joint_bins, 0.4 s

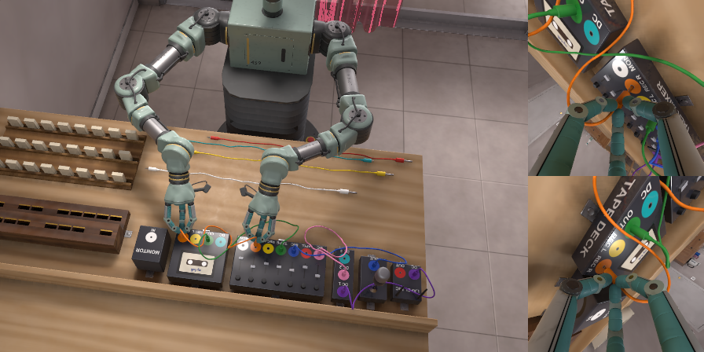R joints 90 35 -88 84 77 -71 68, 728 -184 94, 69 10 -72, 71 13 70, 5, tips 0 -15 146, 8 3 144, -7 3 143. L joints 94 18 -92 77 79 -74 79, 729 45 102, 67 -13 -73, -72 12 -68, 8, tips 0 20 147, 8 -2 143, -8 -1 143. Torso joints 229. Base. Camera 1314 124 1511, -49 -5 -87, -13 99 1

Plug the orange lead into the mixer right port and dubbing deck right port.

129 127 126 127 129 130 127 0 128 128 128 128 128 128 128 128 128 123 128 127 128 121 132 129 0 128 128 128 128 128 128 128 128 128 127 128 128 128
